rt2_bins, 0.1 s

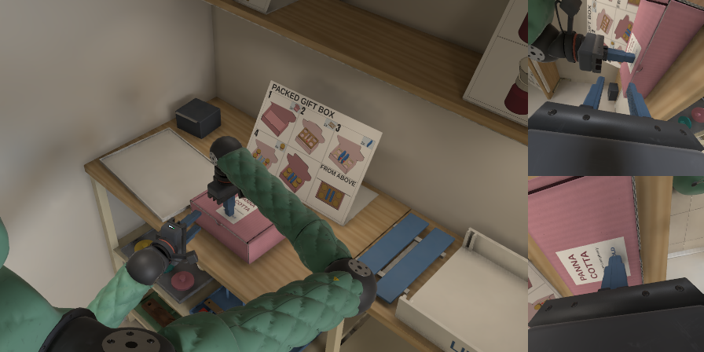R 829 -57 94, 0 0 -100, -91 41 0, 0. L 713 -11 142, 98 -15 -12, -11 6 -99, 41. Base. Camera -239 -563 1225, 71 27 -65, 36 -93 0

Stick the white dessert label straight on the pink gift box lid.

0 128 128 128 128 128 128 255 128 128 128 128 128 128 161 128 128 128
